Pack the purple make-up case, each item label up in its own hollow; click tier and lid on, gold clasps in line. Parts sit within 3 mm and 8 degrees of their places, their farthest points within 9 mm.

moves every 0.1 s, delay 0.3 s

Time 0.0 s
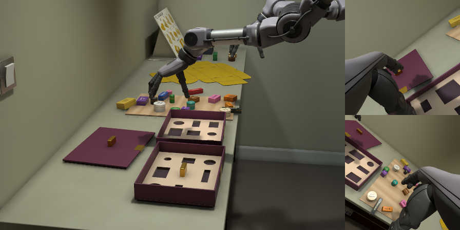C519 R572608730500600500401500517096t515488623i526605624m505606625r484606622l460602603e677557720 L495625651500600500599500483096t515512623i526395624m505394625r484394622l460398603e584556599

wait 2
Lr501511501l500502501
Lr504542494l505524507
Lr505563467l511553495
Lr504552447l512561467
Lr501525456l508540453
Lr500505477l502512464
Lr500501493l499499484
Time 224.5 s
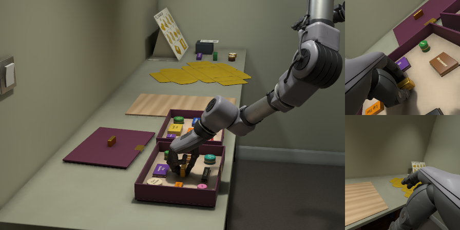C519 R626587729443582506456464583096t515488623i526605624m505606625r484606622l460602603e707586643 L506662581500600500598500481009t515464623i522440625m505441625r489460562l473462556e582570531

L499498500r500499497l500499498
L499492500
L499483500
L499471500r500499498l500499498
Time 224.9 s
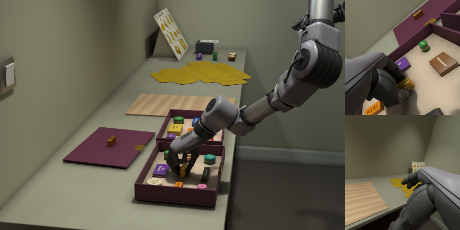C519 R626587729443582506456464583096t515488623i526605624m505606625r484606622l460602603e707586643 L506662581500600500598500481009t515464623i522440625m505441625r489460559l473462554e582570531

L500463502
L506462513
L513468526500499500500
L519480537
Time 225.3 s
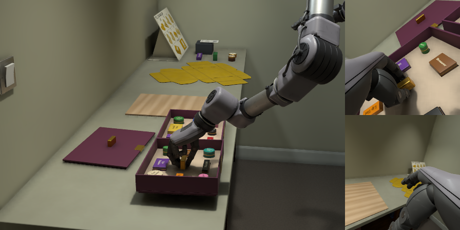C519 R627587729443582506456464583096t515488623i526605624m505606625r484606622l460602603e707586643 L506654581500600500598500481009t515464623i522440625m505441625r488459557l473461552e580566526

L521491541500499500500
L522496542
L522498543
L522498543500499500500
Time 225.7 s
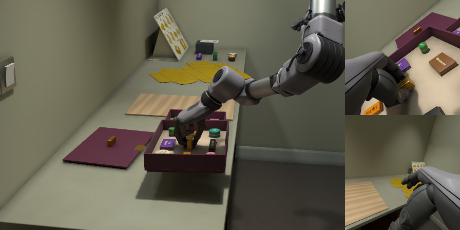C519 R627587729443582506457464583096t515488623i526605624m505606625r484606622l460602603e707586643 L512643592500600500598500482009t515464623i522440625m505441625r488458556l472461551e582565525

L521498542
L520498539
L517498533500499500500
L513498526
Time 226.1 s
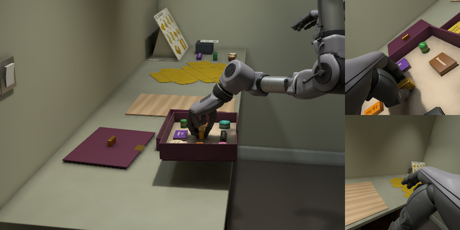C519 R627587729443582506457464583096t515488623i526605624m505606625r484606622l460602603e707586643 L522643610500600500599500484009t515464623i522440625m505441625r488458556l472461551e598579543

L510498521
L506498511
hold
L499498500
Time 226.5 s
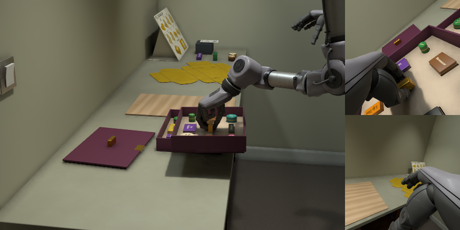C519 R627587729443582506457464583096t515488623i526605624m505606625r484606622l460602603e707586643 L529643624500600499599500485009t515464623i522440625m505441625r488458556l472461551e610585561

hold
B501499500
B508497500
B521493500
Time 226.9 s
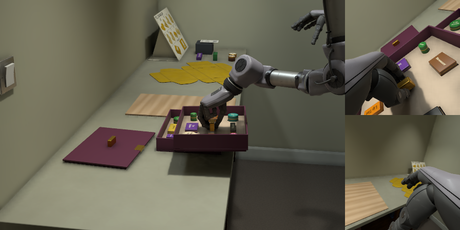C519 R627587729443582506456464583096t515488623i526605624m505606625r484606622l460602603e707586643 L530643626500600499599500485009t515464623i522440625m505441625r488458556l472461551e612585565

B535488500
B546484500
B554482500
B556482500
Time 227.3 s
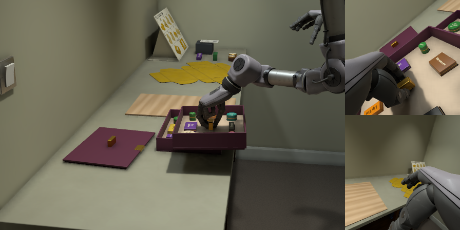C519 R625587734443582506457464583096t515488623i526605624m505606625r484606622l460602603e706586647 L529643630500600499599500485009t515464623i522440625m505441625r488458556l472461551e611585568

B554482500
B547484500
B538488500
B524493500
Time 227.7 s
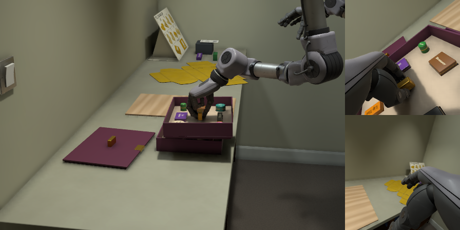C519 R617587758443582506457464583096t515488623i526605624m505606625r484606622l460602603e699586669 L521643655500600500599500485009t515464623i522440625m505441625r488458556l472461551e604585590

B510497500
L501498497
hold
hold
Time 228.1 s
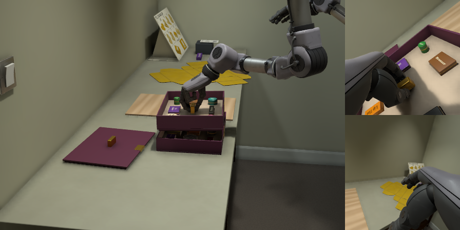C519 R612587773443582506456464582096t515488623i526605624m505606625r484606622l460602603e694586686 L516643669500600500599500485009t515464623i522440625m505441625r488458556l472461551e598585607

hold
hold
hold
hold
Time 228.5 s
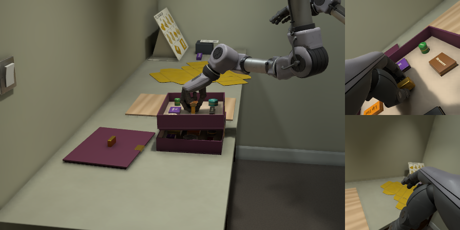C519 R613587772443582506456464583096t515488623i526605624m505606625r484606622l460602603e694586686 L516643668500600499599500485009t515464623i522440625m505441625r488458556l472461551e598585607

L500501501
L500504501501500500500
L500505501
L500503500
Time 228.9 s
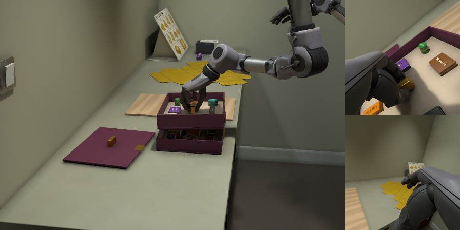C519 R613587772443582506456464583096t515488623i526605624m505606625r484606622l460602603e694586686 L516643668500600499599500485009t515464623i522440625m505441625r488458556l472461551e598585607

L500501500i499516494m500518491r500499500l500499499
L500501500
L499500500
hold
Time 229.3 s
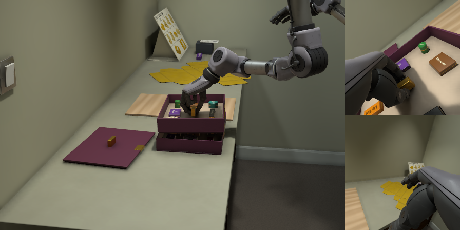C519 R613587772443582506456464583096t515488623i526605624m505606625r484606622l460602603e693586686 L517646669500600500599500485009t515464623i522440625m505441625r488458556l472461551e598585608

hold
hold
L500499500500501501500
L500500500501502502500
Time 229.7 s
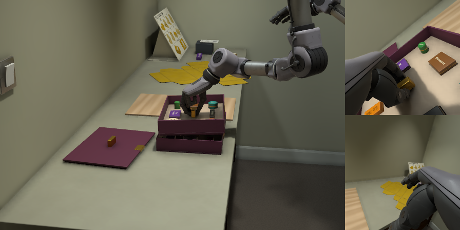C519 R613587772443582506456464583096t515488623i526605624m505606625r484606622l460602603e693586686 L517646669500600500599500485008t515464623i522440625m505441625r488457556l472460550e598585608

L500501500501503503500
L500500499501503503500
L501500499502502502500
L500501499502502502500
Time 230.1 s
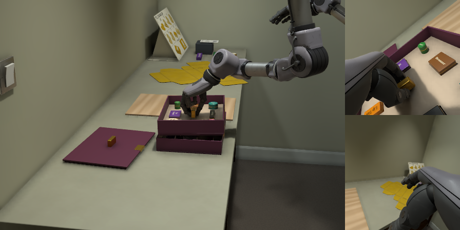C519 R613587772443582506456464583096t515488623i526605624m505606625r484606622l460602603e693586686 L517647669498600501599502483008t515464623i522440625m505441625r488457556l472460550e598585607

L500501500
L499501500
L500501501
L499501500
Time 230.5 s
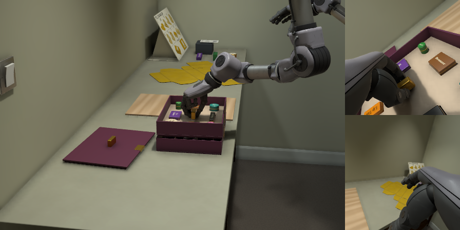C519 R613587772443582506456464583096t515488623i526605624m505606625r484606622l460602603e693586686 L517648668495600503598505480008t515464623i522440625m505441625r488457556l472460550e599584605

L500501500
L499501500
hold
L499498500500500501500
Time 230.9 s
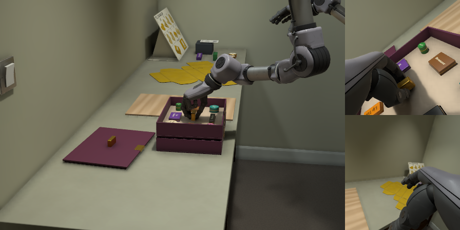C519 R613587772443582506456464583096t515488623i526605624m505606625r484606622l460602603e693586686 L517650668495600503598505479008t515464623i522440625m505441625r488457556l472460550e599584605

L500498500
hold
hold
L500500500
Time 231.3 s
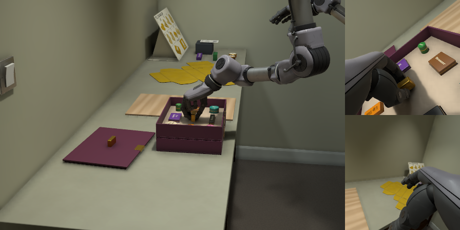C519 R613587772443582506456464583096t515488623i526605624m505606625r484606622l460602603e693586686 L517650668495600503598506480008t515464623i522440625m505441625r488457556l472460550e599584605

L500503500
L500505500
L500507500
L500510500
L500512500i499516493m500516491
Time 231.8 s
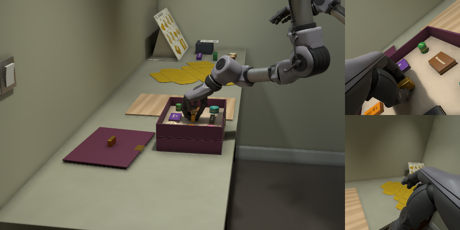C519 R613587772443582506456464583096t515488623i526605624m505606625r484606622l460602603e693586686 L517651668494600503598506479008t515464623i522440625m505441625r488457556l472460550e599584605

L501514500
L501515499
hold
hold
L501509500
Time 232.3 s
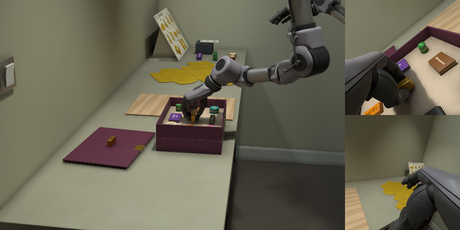C519 R613587771443582506456464583096t515488623i526605624m505606625r484606622l460602603e694585686 L517651669494600504598506479008t515465623i522441625m505442624r488457556l472460550e599584605

L501505500
L501501500
L500498500
L500496500
L500495500
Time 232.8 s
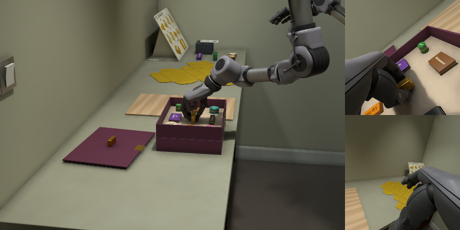C519 R613587772443582506457464583096t515488623i526605624m505606625r484606622l460602603e693586686 L517651668495600503598506479008t515465623i522441625m505442624r488457556l472460550e599585605

hold
hold
L499499500t502484494i499509497m500509496
L499501500t500500499i500501500m500501500
L500502500t500501500i500499500m500499500
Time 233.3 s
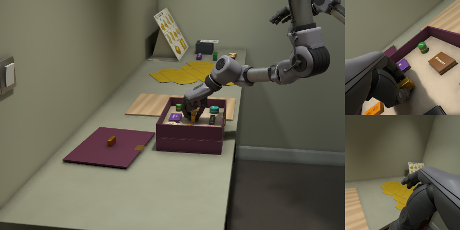C519 R613587772443582506456464583096t515488623i526605624m505606625r484606622l460602603e693586686 L517651668495600503598506479008t515464623i522440625m505441625r488457556l472460550e599585605

Li500499500m500499500
Lt500499500i500498500m500498500
Lt500500499
L500502500t500504500i500495500m500495500
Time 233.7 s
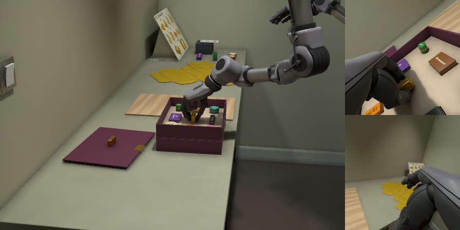C519 R613587772443582506456464583096t515488623i526605624m505606625r484606622l460602603e694586686 L517651668494600503598506479012t515467623i522439625m505440625r488457556l472460550e599584605

Lt500508501i501494500m500493500r500502505l500501504
Lt500510501r500501505
Lt500510502m500497500r500501505l500501504
L502501499t500509502r500501506l500501505
L502495499t499508502
L501487499t499504501r500501504l500501504
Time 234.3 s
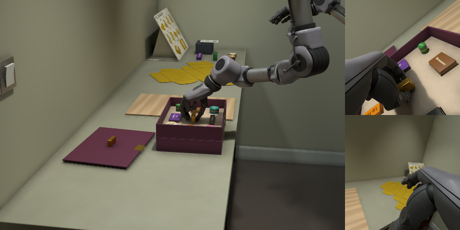C519 R613587772443582506457464583096t515488623i526605624m505606625r484606622l460602603e693586686 L516651669494600503598506479022t515470623i522433625m505433625r488459559l472461553e599584605

L497476499t500498500i500501500
L491471496t500495499
L475475490500501499500
L459483484
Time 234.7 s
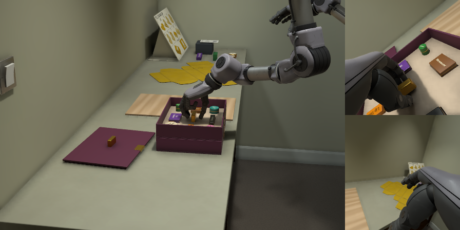C519 R613587772443582506456464583096t515488623i526605624m505606625r484606622l460602603e694586686 L517648668494600503598506479031t515479625i522432625m505432625r489460565l473462558e599584605

L450491481499501499500t500499500
L449497481499501499500
L448500481499501499500
L447500480498501499500
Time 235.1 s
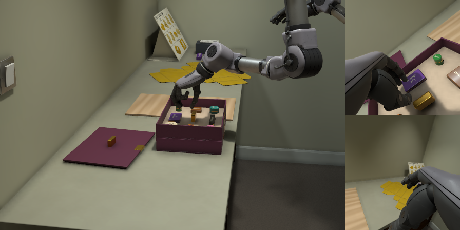C519 R613587772443582506456464583096t515488623i526605624m505606625r484606622l460602603e694586686 L507638665495600504598505479026t515474624i522433625m505432625r489460566l473462559e588584598

L448499480498501499500
L449499480499501499500
L448500479499501499500
L449501480499501499500
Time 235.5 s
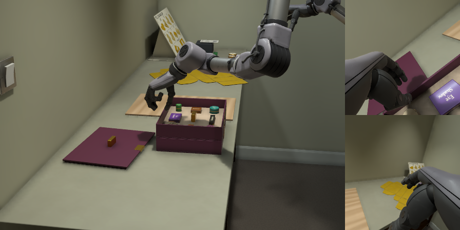C519 R613587772443582506456464583096t515488623i526605624m505606625r484606622l460602603e694586686 L484637656497600502597503477026t515474624i522433625m505432625r489460566l473462559e563579588

L449503481499501499500
L452507481
L464519486500501500500
L478530491
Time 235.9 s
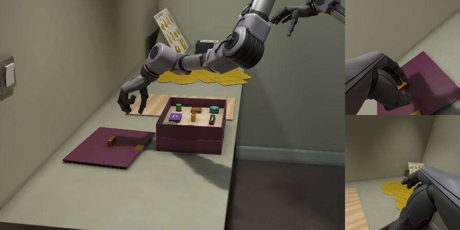C519 R613587772443582506456464583096t515488623i526605624m505606625r484606622l460602603e694586686 L462638648500600500597500475026t515474624i522433625m505432625r489460566l473462559e545571587

L491535497
L499531500
L502526501
L502519501
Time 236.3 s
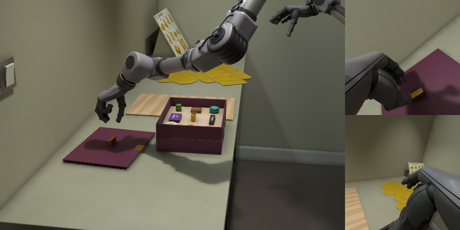C519 R613587772443582506457464583096t515488623i526605624m505606625r484606622l460602603e693586686 L446645641501600500596499474026t515474624i522433625m505432625r489460566l473462559e536571596

L501510501
hold
hold
hold
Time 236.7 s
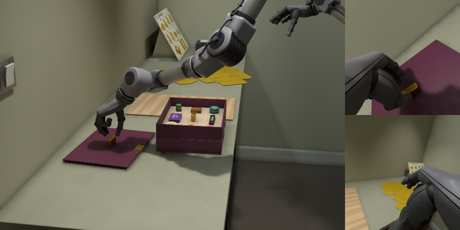C519 R613587772443582506457464583096t515488623i526605624m505606625r484606622l460602603e693586686 L445656641501600500596499474026t515474624i522433625m505432625r489460566l473462559e537575605

hold
hold
L500500499
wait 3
L499505500
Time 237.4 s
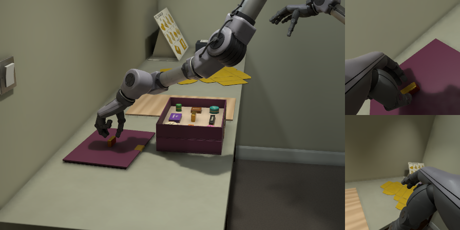C519 R613587772443582506456464583096t515488623i526605624m505606625r484606622l460602603e693586686 L445657641501600500597500474026t515474624i522433625m505432625r489460566l473462559e537575605

L499511500
L499514501
L500512501500500501500t500499500i500501500m500502500
L500509500t500496500i500505500m500505500
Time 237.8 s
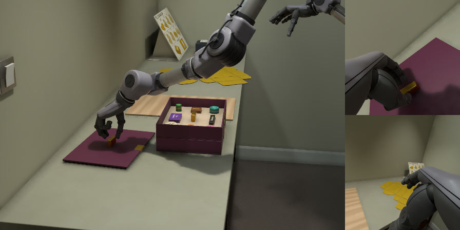C519 R613587772443582506456464583096t515488623i526605624m505606625r484606622l460602603e693586686 L445658641501600500596499474026t515474624i522433625m505432625r489460566l473462559e537575606

L500507500m500505500
Lt500496500i500504500m500504500
Lm500502499
Lt501490497i500505498m500505498r500500498l500500499
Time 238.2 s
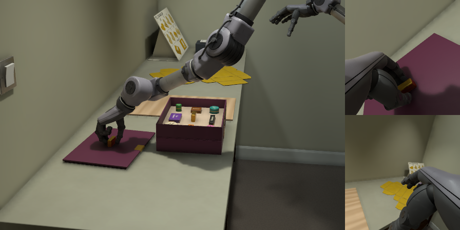C519 R613587772443582506456464583096t515488623i526605624m505606625r484606622l460602603e693586686 L445663641500600500596500474021t515472624i522435625m505435625r489460566l473462559e536576611

Lt500499500i500503500m500503500r500500501l500500501
Lt500500501i500504501m500503501r500500501
Lt500495498i500502499m500502499r500500501l500501500
Lt502479492i499508496m500507495r500500497l500500497
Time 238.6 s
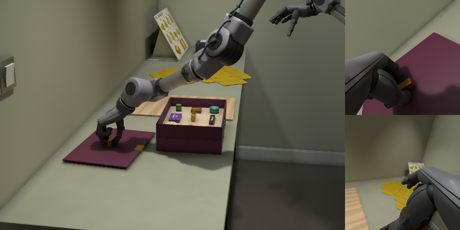C519 R613587772443582506456464583096t515488623i526605624m505606625r484606622l460602603e693586686 L445663641500600500596500474012t515467623i522439625m505439624r489460565l473462559e536576612

Lt504467484i499513493m500513492
Lt504468485i499515494m500514493r500500497
Li499516494m500515493r500500497l500500498
Lr500500497l500500498
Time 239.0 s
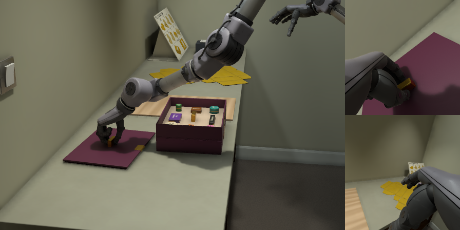C519 R613587772443582506456464583096t515488623i526605624m505606625r484606622l460602603e693586686 L445663641500600500596500474010t515465623i522440624m505440624r489460565l473462558e536576612

Ll500500498
Lr500500497l500500498
hold
Lr500499497l500499498
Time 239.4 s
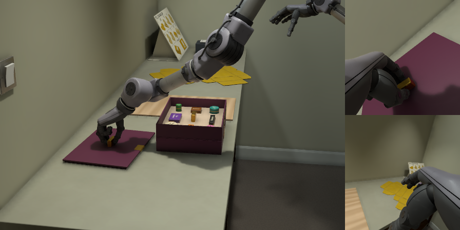C519 R613587772443582506456464583096t515488623i526605624m505606625r484606622l460602603e693586686 L445663641500600500596500474009t515464623i522441625m505440624r489460561l473462555e536576612

hold
hold
L499499500r500499499l500499498
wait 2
L500491500r500499499l500499499
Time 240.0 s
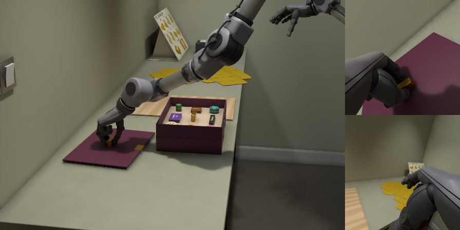C519 R613587772443582506456464583096t515488623i526605624m505606625r484606622l460602603e693586686 L445663641500600500596500474009t515464623i522441625m505440624r488459557l472461552e536576612

L500481500
L499471499
L499462499
L499455500
L501454501
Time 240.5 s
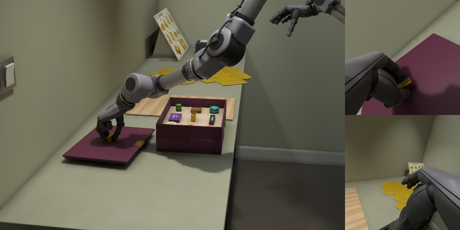C519 R613587772443582506456464583096t515488623i526605624m505606625r484606622l460602603e694586686 L445658641500600500597500474009t515464623i522440625m505440624r488458556l472460550e537576609

L511459506
L524467510500499499500
L536480513500498499500
L542491516
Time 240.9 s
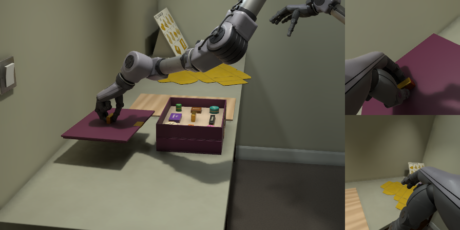C519 R613587772443582506456464583096t515488623i526605624m505606625r484606622l460602603e694586686 L446640642499600500597501474009t515464623i522440625m505440624r488457556l472460550e536570594

L544498518500498500500
L545499518
L545499518500498499500
L545500517500498499500t505470486i499517493
